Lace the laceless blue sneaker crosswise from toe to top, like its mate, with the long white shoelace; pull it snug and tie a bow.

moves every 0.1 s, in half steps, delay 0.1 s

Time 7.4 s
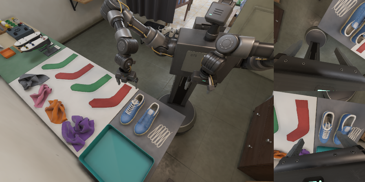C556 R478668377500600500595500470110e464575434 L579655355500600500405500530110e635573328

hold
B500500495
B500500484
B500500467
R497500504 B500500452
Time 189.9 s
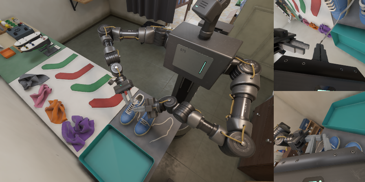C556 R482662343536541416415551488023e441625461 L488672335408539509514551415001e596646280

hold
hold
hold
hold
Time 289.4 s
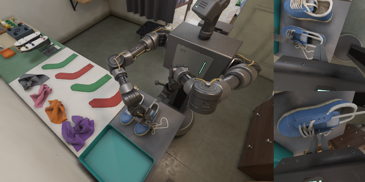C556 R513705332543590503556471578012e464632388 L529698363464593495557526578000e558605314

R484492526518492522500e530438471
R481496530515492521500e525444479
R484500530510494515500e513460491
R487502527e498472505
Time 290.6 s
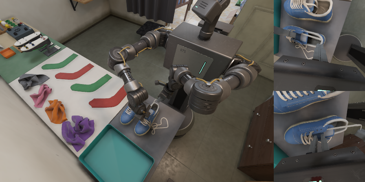C556 R508705340528595515556471578012e468617384 L529698363464593495556526578000e558605314

R503516501500500500509
R502518499
R499518498
R496514496
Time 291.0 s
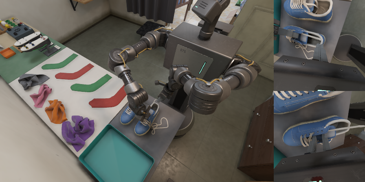C556 R509708340528595515556471578021e468619384 L529698363464593495556526578000e558605314

R496510493
R498506492
R501504493
R504502491
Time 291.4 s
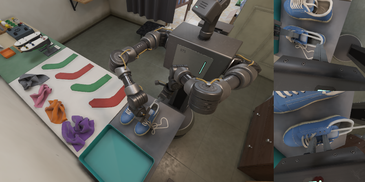C556 R508710339528595515555471578021e469620383 L529698363464593495556526578000e558605314

R509500491
R512500492
R512498492
R510500493
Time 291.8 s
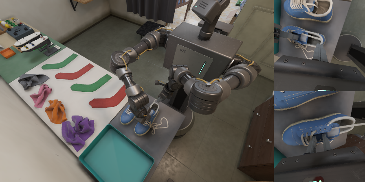C556 R510710337528595515556471578021e471621381 L529698363464593495556526578000e558605314

R506500495
R504500498
hold
hold
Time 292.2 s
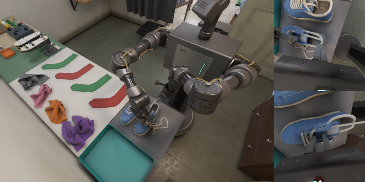C556 R511710336528595515556471578021e472621380 L529698363464593495556526578000e558605314

hold
R500500500500500500479
hold
hold
hold
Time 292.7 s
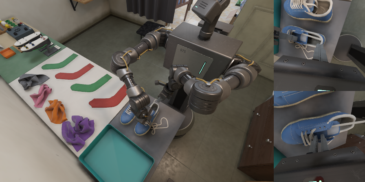C556 R511710336528595515556471578004e472621380 L529698363464593495556526578000e558605314

hold
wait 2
R499500498
hold
hold
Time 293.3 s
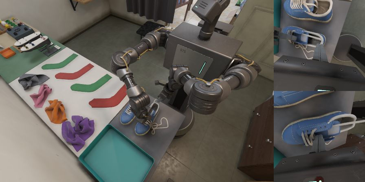C556 R511710336528595515556471578000e472621380 L529698363464593495556526578000e558605314

R501500497
hold
hold
R500500500
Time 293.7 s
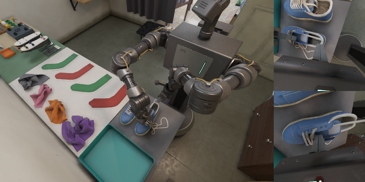C556 R511710336528595515556471578000e472621380 L529698363464593495556526578000e558605314

R498500501
R495498503
R491496504
R486494507
